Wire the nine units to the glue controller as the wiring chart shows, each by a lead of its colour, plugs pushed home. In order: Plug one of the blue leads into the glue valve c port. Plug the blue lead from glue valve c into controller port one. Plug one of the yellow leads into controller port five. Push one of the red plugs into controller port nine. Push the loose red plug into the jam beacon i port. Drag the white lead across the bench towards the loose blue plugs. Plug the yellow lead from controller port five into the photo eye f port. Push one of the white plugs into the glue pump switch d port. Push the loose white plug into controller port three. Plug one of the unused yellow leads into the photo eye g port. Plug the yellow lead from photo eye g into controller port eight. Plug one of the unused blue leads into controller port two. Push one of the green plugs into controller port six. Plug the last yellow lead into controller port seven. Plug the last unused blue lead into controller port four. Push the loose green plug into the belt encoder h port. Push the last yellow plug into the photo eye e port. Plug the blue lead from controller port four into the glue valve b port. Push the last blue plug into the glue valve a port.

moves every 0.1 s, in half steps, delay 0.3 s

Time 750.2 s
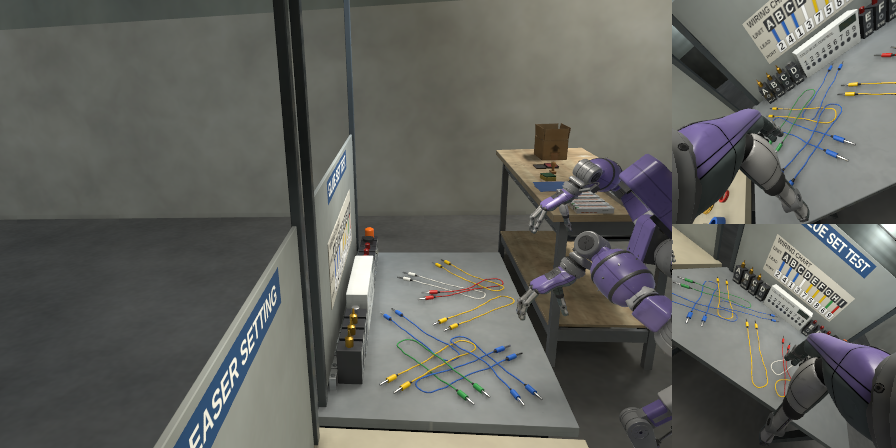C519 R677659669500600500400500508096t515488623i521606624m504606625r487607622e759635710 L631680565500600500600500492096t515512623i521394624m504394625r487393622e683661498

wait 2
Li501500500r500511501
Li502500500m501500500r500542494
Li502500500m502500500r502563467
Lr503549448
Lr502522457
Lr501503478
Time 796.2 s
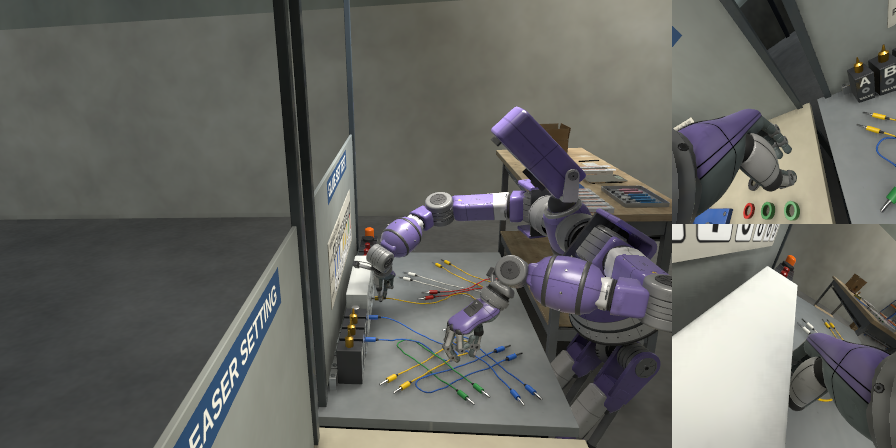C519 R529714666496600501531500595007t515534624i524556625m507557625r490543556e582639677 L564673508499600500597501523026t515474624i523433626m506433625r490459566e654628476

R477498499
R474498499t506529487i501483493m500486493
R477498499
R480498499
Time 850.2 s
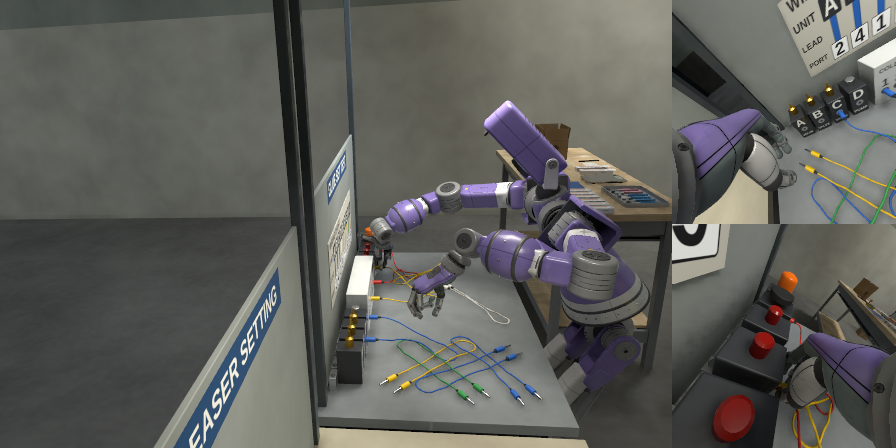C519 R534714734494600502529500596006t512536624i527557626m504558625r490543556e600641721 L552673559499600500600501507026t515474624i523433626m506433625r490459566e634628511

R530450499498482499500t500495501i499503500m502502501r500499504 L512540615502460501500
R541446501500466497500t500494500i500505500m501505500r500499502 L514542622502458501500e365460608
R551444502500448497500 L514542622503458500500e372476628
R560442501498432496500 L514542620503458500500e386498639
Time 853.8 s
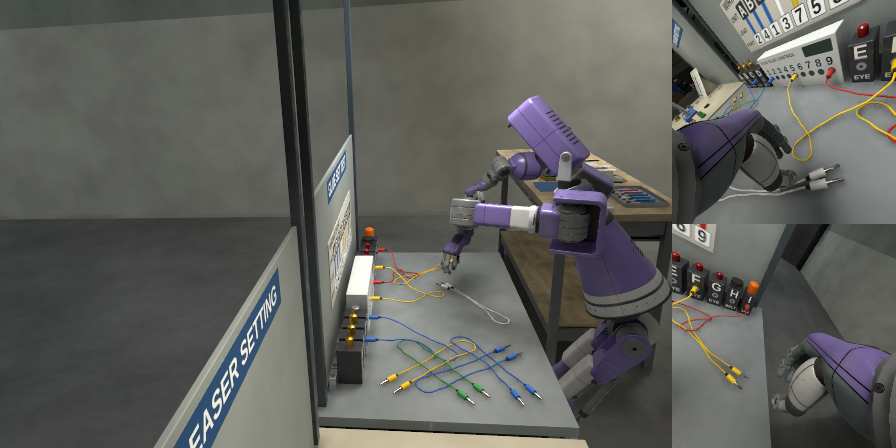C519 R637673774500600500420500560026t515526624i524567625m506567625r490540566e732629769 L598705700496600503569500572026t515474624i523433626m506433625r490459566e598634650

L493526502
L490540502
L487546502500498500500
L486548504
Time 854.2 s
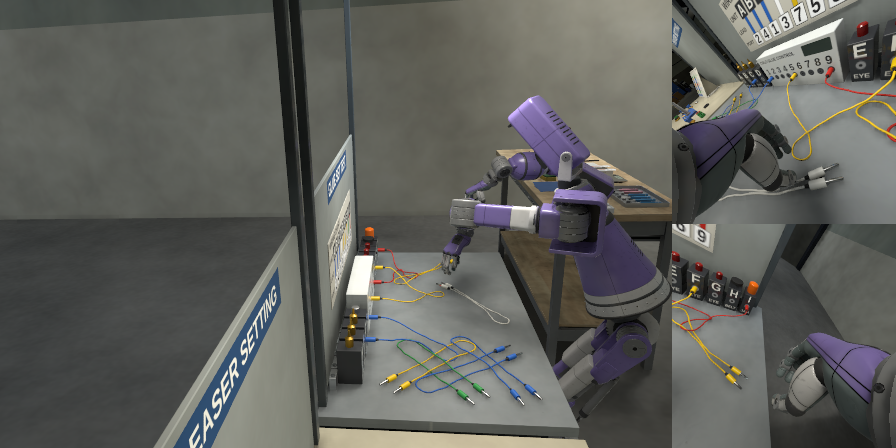C519 R637672774500600500420500560026t515526624i524567625m506567625r490540566e732629769 L597707701496600503569500572026t515474624i523433626m506433625r490459566e598635650

L489548504
L492540503e506540500
L496532502e505536497
L498524499e503524497
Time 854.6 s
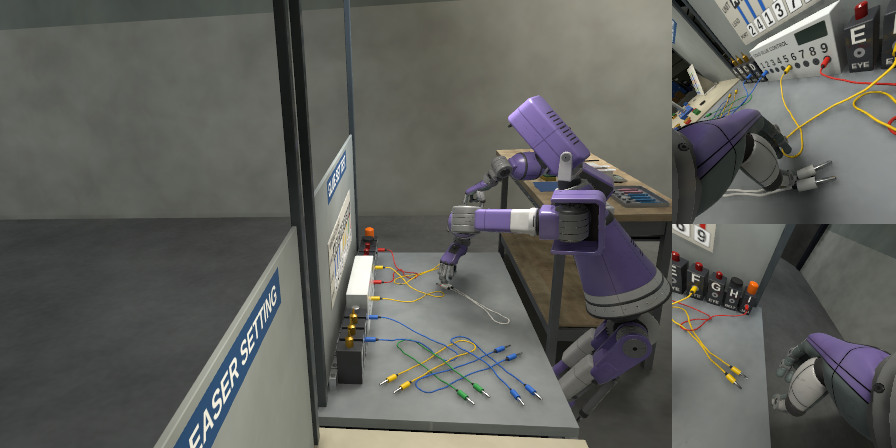C519 R637673774500600500420500560026t515526624i524567625m506567625r490540566e732629769 L595717701496600503568500573026t515474624i523433626m506433625r490459566e599641651

L500518500e503520497
L500514500e503520497
L503508503e504518498
L514506515e512524508
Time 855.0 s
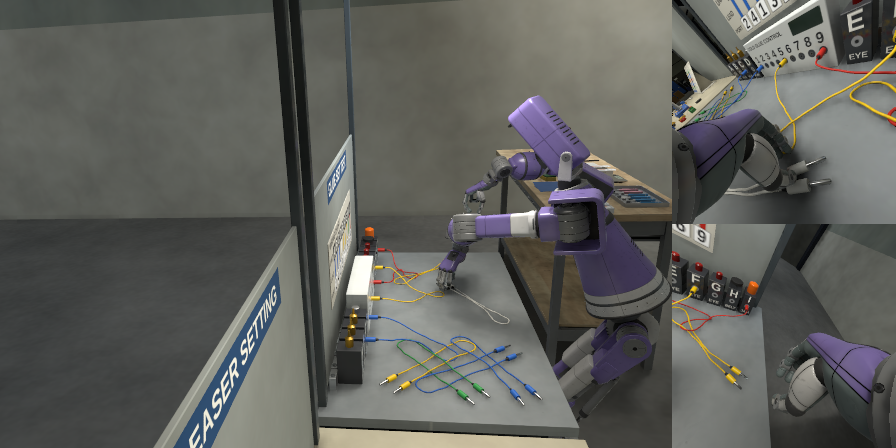C519 R637673774500600500420500560026t515526624i524567625m506567625r490540566e732629769 L594723702496600503568500573025t515473624i523433626m506433625r490459566e600648651

L523502525e521526515
L517500520
Lt500497500i500504500m500502501
L495502493t500495500i500506500m500504501
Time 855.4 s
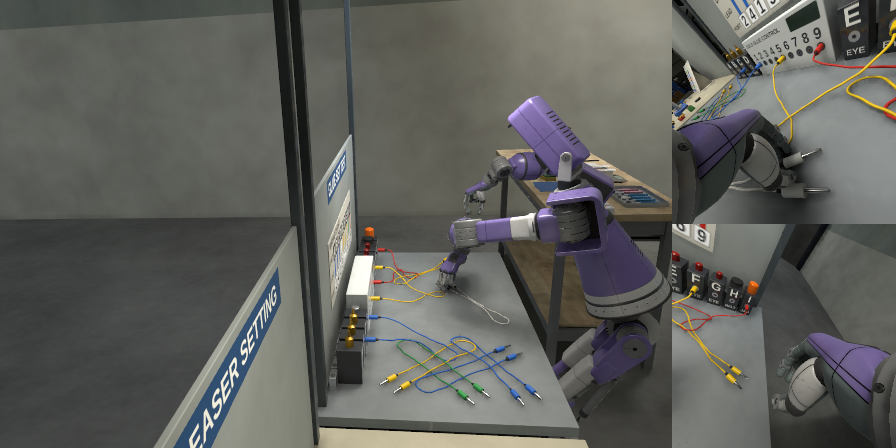C519 R637673774500600500420500560026t515526624i524567625m506567625r490540566e732629769 L596725704496600503568500573025t515473624i523433626m506433625r490459566e602652651

L489500488t500495500i500507499m500505500e490510484
L492502491t500495500i500507500m500505500e495516485
Lt500496500i500506500m500505500e499514492
L498504499t500495500i500505500m500504500
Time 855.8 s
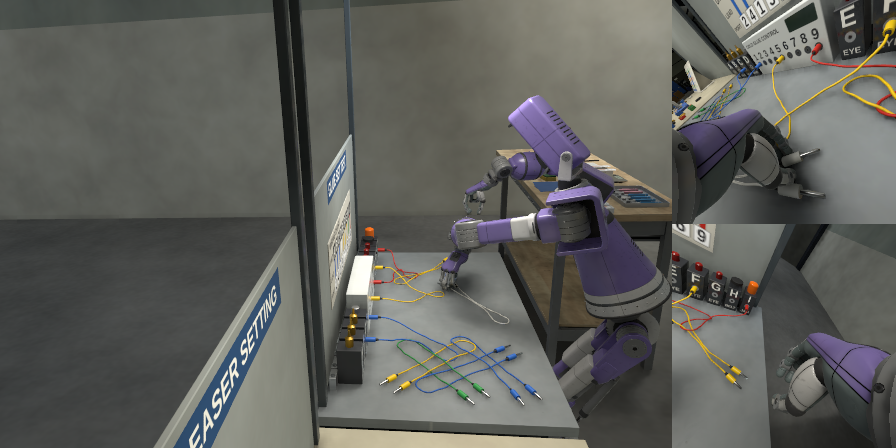C519 R637673774500600500420500560026t515526624i524567625m506567625r490540566e732629769 L596725704496600503568500573018t515470624i523438626m506436626r490459566e603654653

Lt500500499i500501499m500505500
L500504500t500500499m500505500
Lt501494499i499504499m500501500
Lt501487497i499507499m500501499r500500498
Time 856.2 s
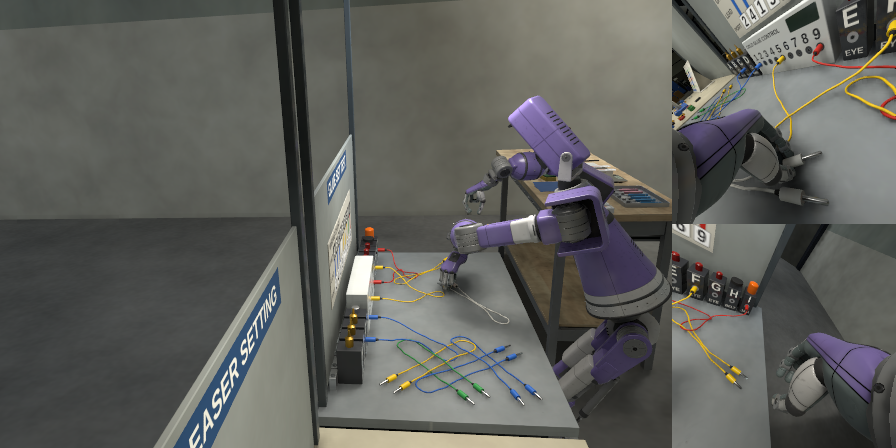C519 R637672774500600500420500560026t515526624i524567625m506567625r490540566e732629769 L596725704496600503568500573010t515468625i524443626m506442625r490459566e603657651

Lt502482495i499509498m500503498r500500497
Li498510496m500505497r500500497
Li498510496r500500497
L502502501t502484495m500506497r500500497
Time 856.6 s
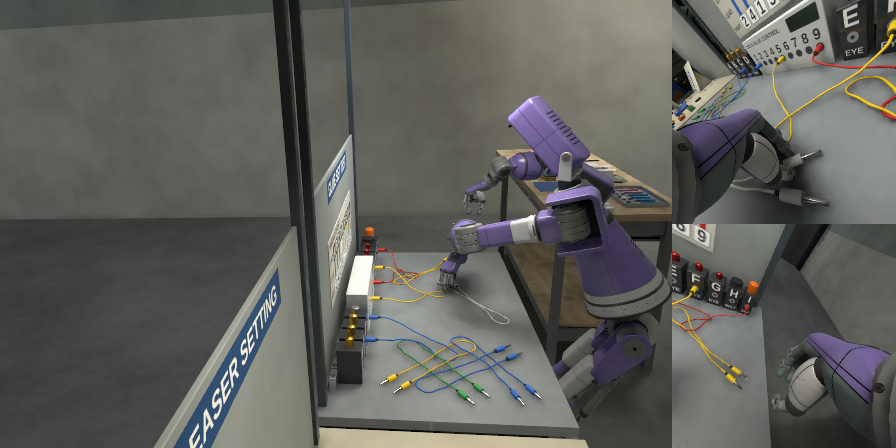C519 R637673774500600500420500560026t515526624i524567625m506567625r490540566e732629769 L595725704496600503568500573009t515467625i524443626m506443625r490459565e603657651

L502492501r500500497
L500476500
L498450499r500499497
L497432497500498500500e483454496
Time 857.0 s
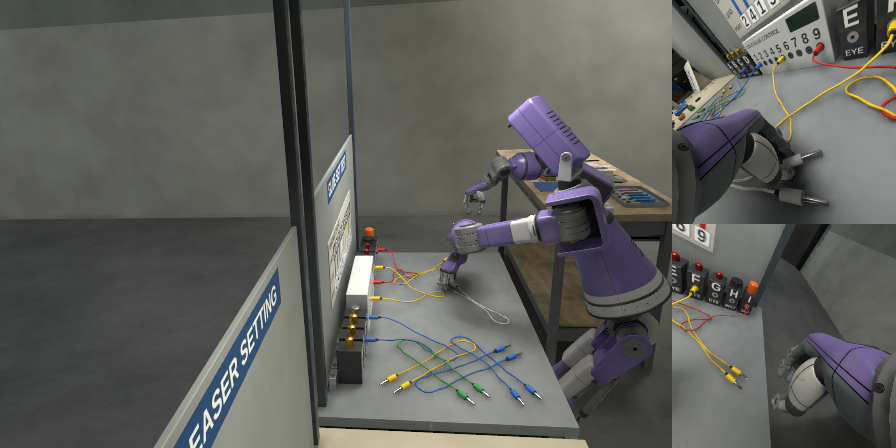C519 R637673774500600500420500560026t515526624i524567625m506567625r490540566e732629769 L596725704496600503568500573008t515467625i524444626m507443625r490459561e603657651

L487428484501494498500e473434485
L476442464501490496500r500499498e468430470
L458466438502484494500e462436446
L442484414505478494500e457452421
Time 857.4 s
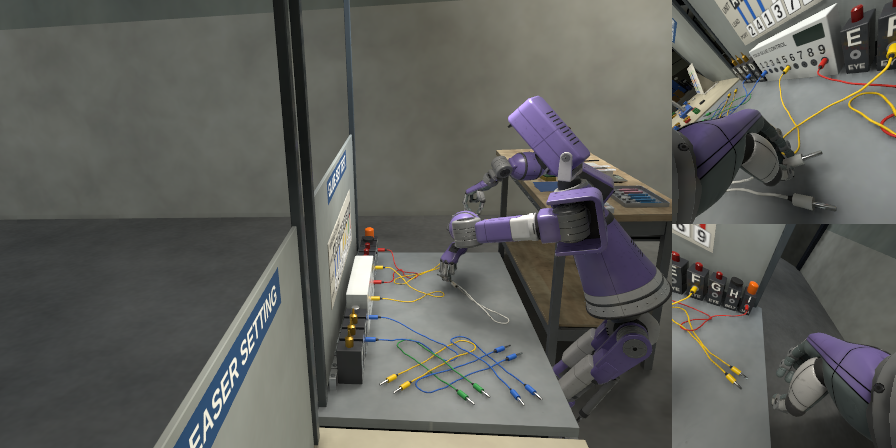C519 R637672774500600500420500560026t515526624i524567625m506567625r490540566e732629769 L595713703496600504568500574008t515467625i524444626m507443625r490458557e600651650

L432494397505476494500e458460404
L428498391507474492500e465470394
L428500391507472492500e475484391
L427500388507472492500e484494389
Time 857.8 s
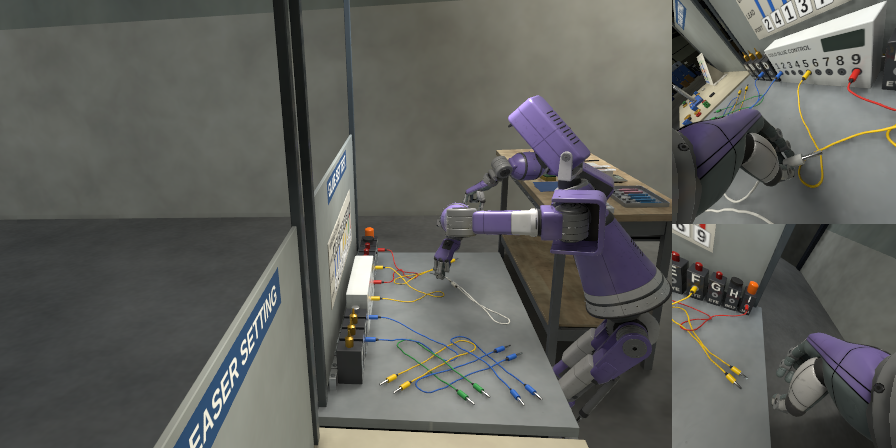C519 R637673775500600500420500560026t515526624i524567625m506567625r490540566e732629769 L585707688499600507557495582008t515467625i524444626m507443625r490458556e592638638

L426500387505472494500e493496391
L427502388507472495500e501496398
L426500387507470495500e508498402
L427500388508472497500e513498411
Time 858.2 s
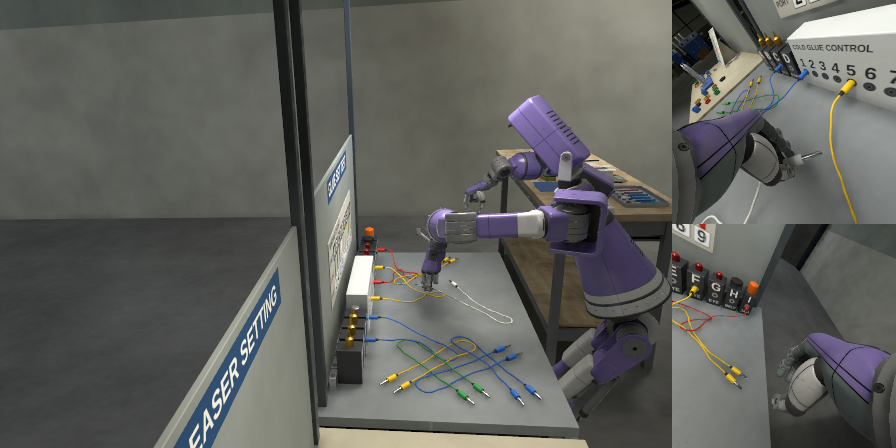C519 R637672774500600500420500560026t515526624i524567625m506567625r490540566e732629769 L569706664502599513539488591008t515467625i524444626m507443625r490458556e586634614

L429500389508474497500e515498424
L429500389508472497500e516502435
L429500392508472499500e517510443
L431504399508474499500e514512459
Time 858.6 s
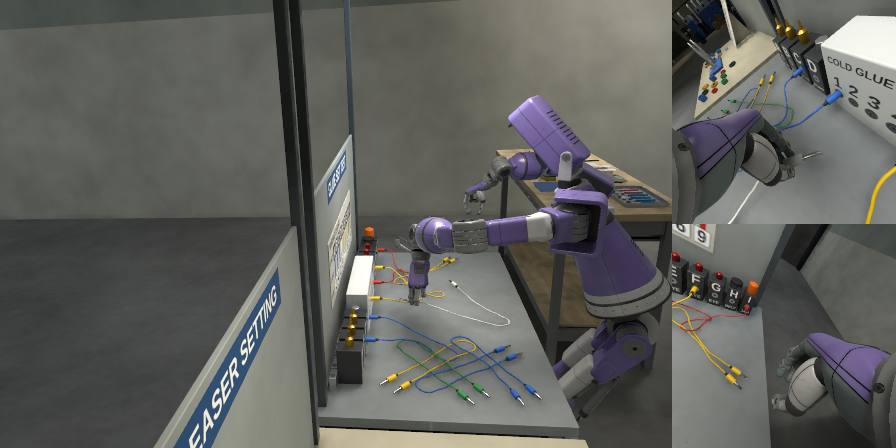C519 R637672774500600500420500560026t515526624i524567625m506567625r490540566e732629769 L554707640503598519518481596008t515467625i524444626m507443625r490458556e587633593

L440514420506480500500e507512482
L446520443504486501500e502510501
L459528471502492501500
L471528491
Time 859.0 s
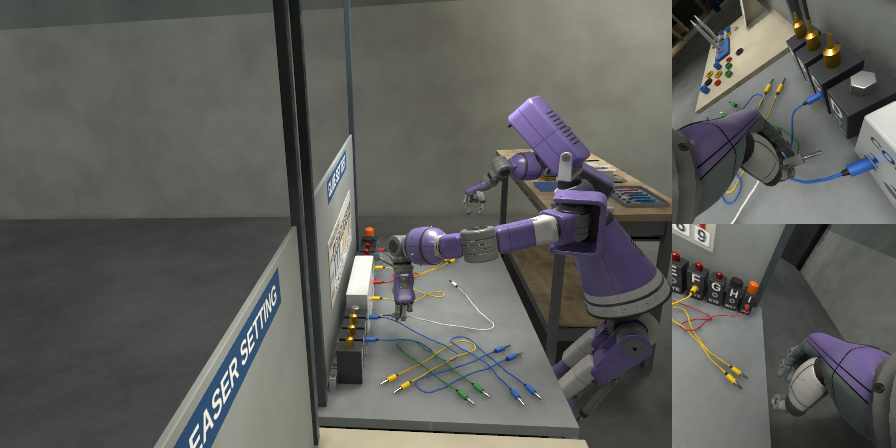C519 R637672774500600500420500560026t515526624i524567625m506567625r490540566e732629769 L538707617500597526498474597008t515467625i524444626m507443625r490458556e591635581

L483522501
L490514502
L496506502
hold
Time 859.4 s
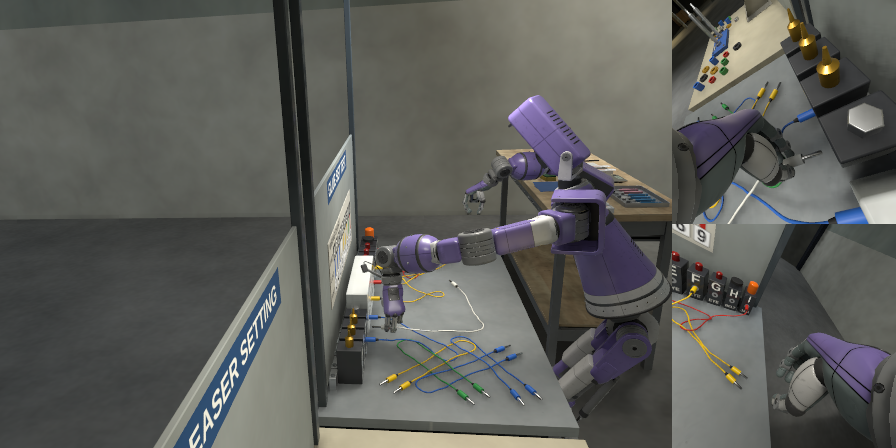C519 R637673775500600500420500560026t515526624i524567625m506567625r490540566e732629769 L530713612499596527493473596008t515467625i524444626m507443625r490458556e590638584

hold
L500500500
hold
hold
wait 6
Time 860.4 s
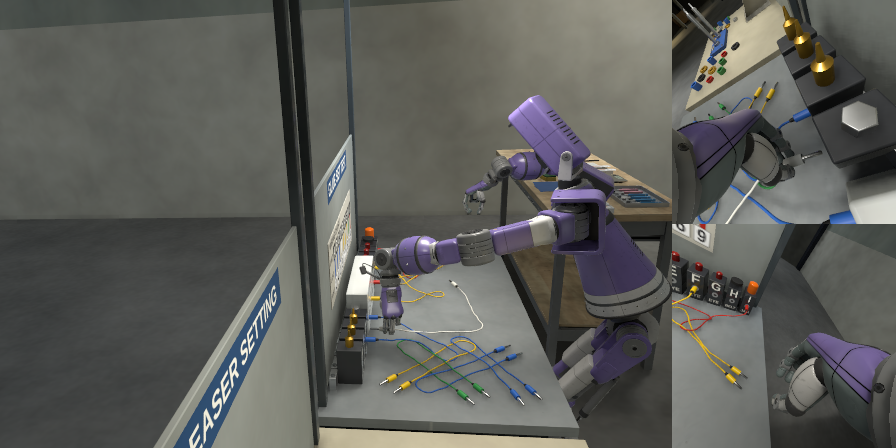C519 R637673774500600500420500560026t515526624i524567625m506567625r490540566e732629769 L529714612498596527494473596008t515467625i524444626m507443625r490458556e590639585

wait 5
L497500500502498501500
L493500499502494501500
L490500499502494501500
L490500502
L490498502
L490498502
L489500501
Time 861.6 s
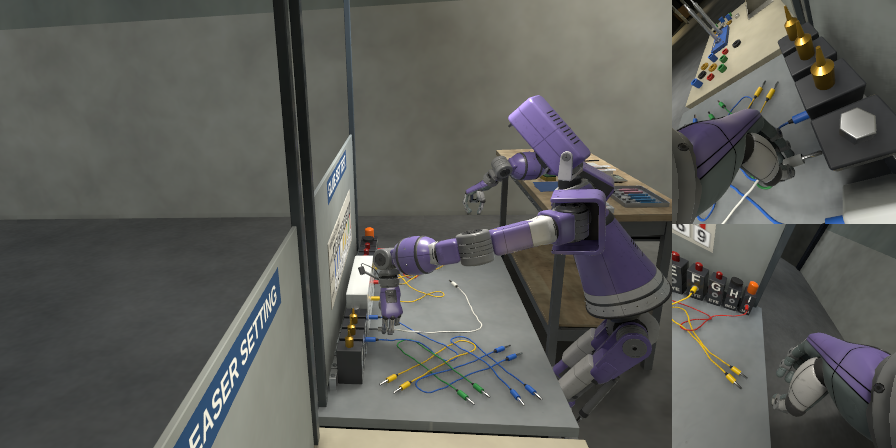C519 R637673774500600500420500560026t515526624i524567625m506567625r490540566e732629769 L528714612497596528491472596008t515467625i524444626m507443625r490458556e589639586

L490502502
L490500502
L489500501
L489500501
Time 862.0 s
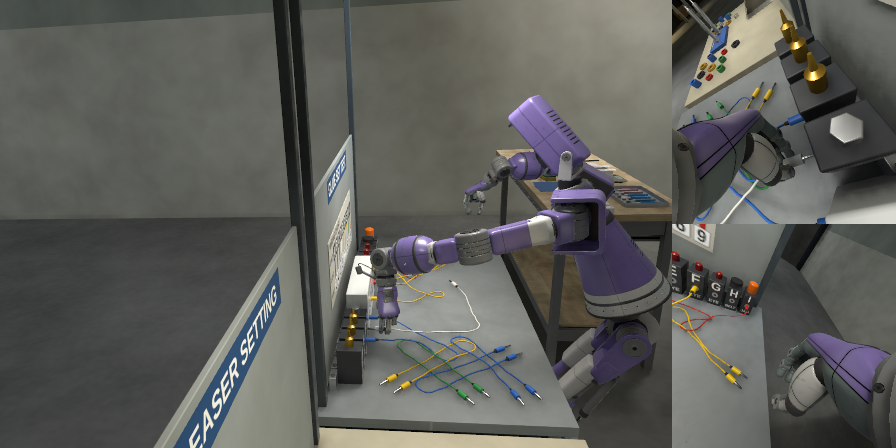C519 R637673774500600500420500560026t515526624i524567625m506567625r490540566e732629769 L526714612497596528491472596008t515467625i524444626m507443625r490458556e589640589

L487500502
L487500502
hold
hold
